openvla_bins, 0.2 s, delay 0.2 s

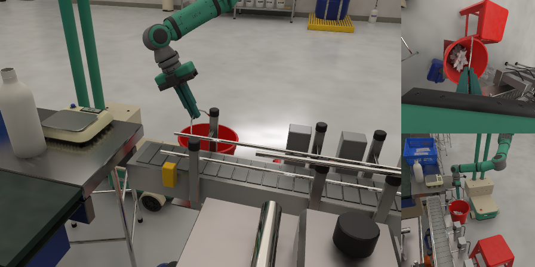R -19 -64 1104, 43 84 33, 85 -25 -45, 4. Camera 754, 1 -87 -50

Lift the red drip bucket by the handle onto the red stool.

139 127 124 135 115 150 2
